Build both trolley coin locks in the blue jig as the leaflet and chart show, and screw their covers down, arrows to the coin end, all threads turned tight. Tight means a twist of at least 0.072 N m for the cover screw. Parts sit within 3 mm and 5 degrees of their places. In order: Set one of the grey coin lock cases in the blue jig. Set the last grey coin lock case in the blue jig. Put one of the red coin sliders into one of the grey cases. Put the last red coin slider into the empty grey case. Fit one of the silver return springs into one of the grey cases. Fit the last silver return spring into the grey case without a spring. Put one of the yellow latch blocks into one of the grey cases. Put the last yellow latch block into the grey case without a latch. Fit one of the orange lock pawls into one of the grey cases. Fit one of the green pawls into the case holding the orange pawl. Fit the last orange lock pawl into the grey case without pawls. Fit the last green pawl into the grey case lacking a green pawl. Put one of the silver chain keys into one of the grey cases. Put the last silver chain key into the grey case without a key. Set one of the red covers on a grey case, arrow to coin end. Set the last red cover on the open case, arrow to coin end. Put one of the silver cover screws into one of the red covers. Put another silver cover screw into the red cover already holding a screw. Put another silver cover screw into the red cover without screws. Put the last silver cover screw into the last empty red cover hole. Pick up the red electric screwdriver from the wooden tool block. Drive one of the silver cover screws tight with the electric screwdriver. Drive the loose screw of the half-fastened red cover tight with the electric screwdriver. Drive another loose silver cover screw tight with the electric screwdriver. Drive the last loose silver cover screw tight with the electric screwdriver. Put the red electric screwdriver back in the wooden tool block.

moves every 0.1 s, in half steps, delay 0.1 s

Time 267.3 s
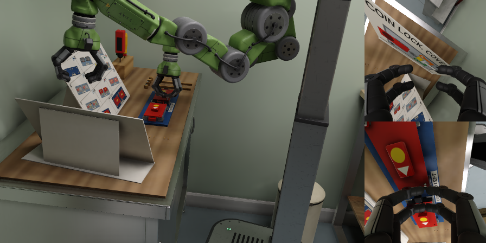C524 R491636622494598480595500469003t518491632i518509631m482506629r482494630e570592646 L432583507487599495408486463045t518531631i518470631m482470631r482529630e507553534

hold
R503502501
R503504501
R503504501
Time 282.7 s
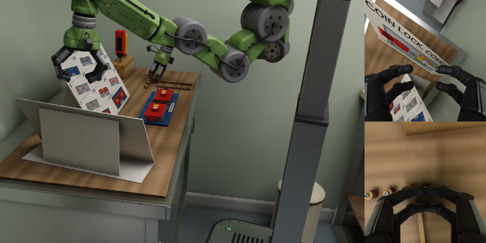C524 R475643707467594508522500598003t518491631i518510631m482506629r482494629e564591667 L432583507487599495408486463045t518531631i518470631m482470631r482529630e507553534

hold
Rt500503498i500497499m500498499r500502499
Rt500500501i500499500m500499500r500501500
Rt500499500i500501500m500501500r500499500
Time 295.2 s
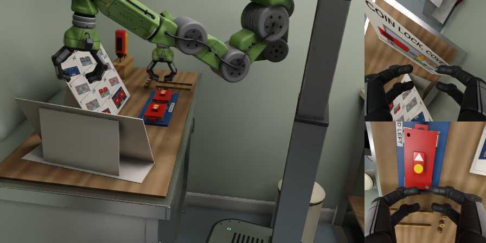C524 R483629663497600502400497492020t518482631i518518631m482517630r482483630e558592654 L432583507487599495408486463045t518531631i518470631m482470631r482529630e507553534

R462496628512440509500t500503500
R463496630513436508500t500499500i500499500
R463500630517436507500t500502498i500496497m500496498r500504498
R464506627517440507500t500501500i500499500m500499500r500501500
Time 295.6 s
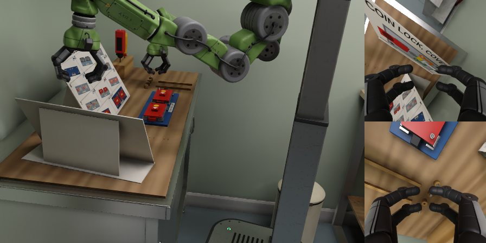C524 R475629685491599507411495455016t518483631i518515631m482515630r482485630e553590661 L432583507487599495408486463045t518531631i518470631m482470631r482529630e507553534

R468514615515448505500t500502499i500497499m500498499r500502499
R475522598512458504500t500504499i500495498m500495498r500505498
R483524572510472503500t500501501i500501501m500501501r500499501
R489520548508482504500
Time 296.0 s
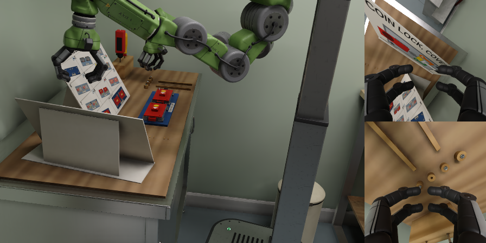C524 R469633708486598512431499427009t518486629i518511629m482511629r482489629e548588670 L432583507487599495408486463045t518531631i518470631m482470631r482529630e507553534

R495512523t500499501i500504502
R501504508
hold
hold
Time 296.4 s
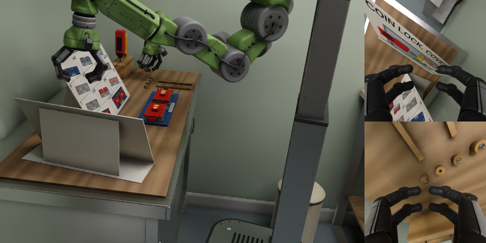C524 R467635712484598513435500424013t518486630i518514631m482514630r482486631e547588673 L432583507487599495408486463045t518531631i518470631m482470631r482529630e507553534

R502510499
R502520499
R502528499
R502524499
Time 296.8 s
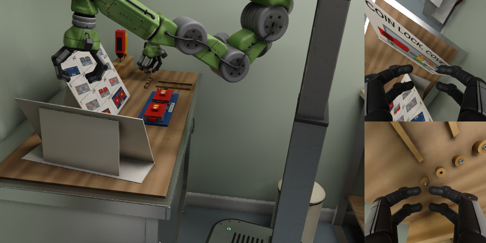C524 R467638712484598513435500424013t518486630i518514631m482514631r482486631e547590673 L432583507487599495408486463045t518531631i518470631m482470631r482529630e507553534

R502520499
R503514501
R503506501
R504502501500500500500
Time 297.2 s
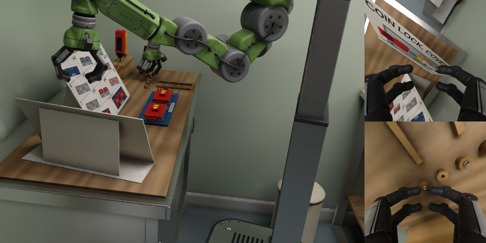C524 R467642712484598513435500424013t518486630i518514631m482514631r482486631e547591673 L432583507487599495408486463045t518531631i518470631m482470631r482529630e507553534

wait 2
R503498501t500504500i500497500m500497500r500503500
Rt500506500i500495500m500495500r500505500
Ri500495500
Rt500504500i500495500m500495500r500505500
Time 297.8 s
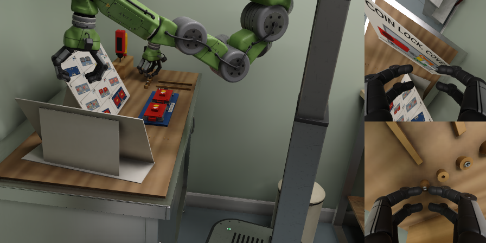C524 R467642712484598513435500424006t518490631i518511631m482511631r482489631e547591672 L432583507487599495408486463045t518531631i518470631m482470631r482529630e507553534

Rt500503500i500495500m500495500r500505500
Rt500499500i500499500m500495500r500505500
Rt500501499i500497498m500499499r500502499
Rt500503497i500494496m500496497r500504497
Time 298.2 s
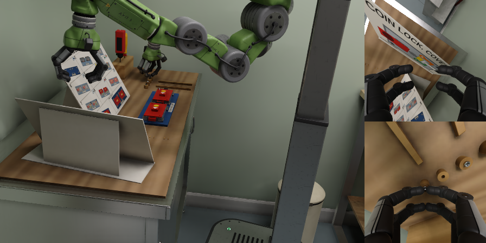C524 R467641712484598513435500424003t518491631i518510632m482507631r482493631e547591673 L432583507487599495408486463045t518531631i518470631m482470631r482529630e507553534

Ri500494496m500496496r500504496
R503498501t500505497i500493496m500495497r500505497
R503492501
R503484501
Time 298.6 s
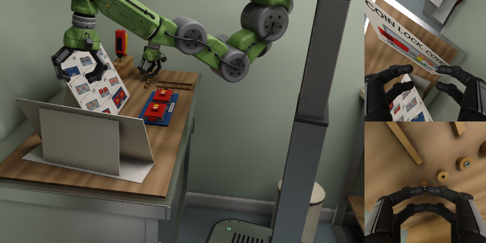C524 R467642712484598513435500424003t518490631i518509631m482506630r482494630e547591673 L432583507487599495408486463045t518531631i518470631m482470631r482529630e507553534

R503480501
R504476499500496500500
R503466490499488498500
R505456479501480496500
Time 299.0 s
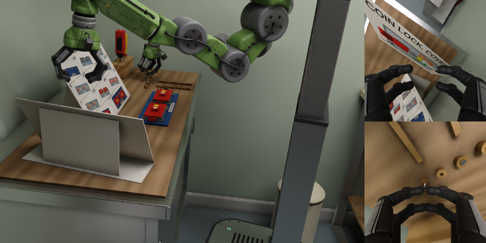C524 R467637711484598513437500423003t518490631i518509631m482506630r482494630e547589673 L432583507487599495408486463045t518531631i518470631m482470631r482529630e507553534

R511452452500468494500
R518460424499454492500
R524474398497440492500
R527488384497432492500
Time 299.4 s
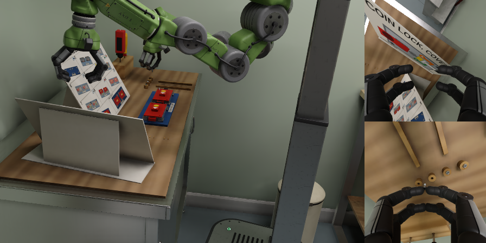C524 R469630703485598510454502411003t518490631i518509631m482506630r482494630e548587669 L432583507487599495408486463045t518531631i518470631m482470631r482529630e507553534

R529498382497426492500
R529500382495422493500
R529502384495422493500
R530502386494422496500
